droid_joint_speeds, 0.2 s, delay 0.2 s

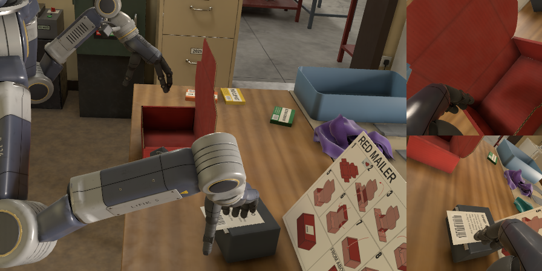R joints 77 47 -58 87 75 -92 -57, 444 -366 128, 0 0 -100, 61 79 0, 96, tips 15 -12 123, 21 103 125, 4 106 125, -13 107 122, -28 105 102. L joints 61 19 -49 122 35 -99 -18, 411 222 152, 0 0 -100, -91 43 0, 96, tips 15 12 123, 21 -105 124, 4 -106 126, -13 -107 122, -28 -105 102. Torso joints 607. Base. Camera 191 -966 675, 28 83 -49, 96 -27 9

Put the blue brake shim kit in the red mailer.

[-0.17, -0.03, -0.01, -0.70, -0.04, 0.12, -0.75, 0.00, 0.000, 0.000, 0.000, 0.000, 0.000, 0.000, 0.000, 0.000, 0.000, 0.000, 0.000, 0.000, 0.000, 0.000, 0.000, 0.01, -0.01, 0.00, 0.00, 0.00, 0.00, -0.01, 0.00, 0.000, 0.000, 0.000, 0.000, 0.000, 0.000, 0.000, 0.000, 0.000, 0.000, 0.000, 0.000, 0.000, 0.000, 0.000, 0.000, 0.000, 0.000, 0.00]
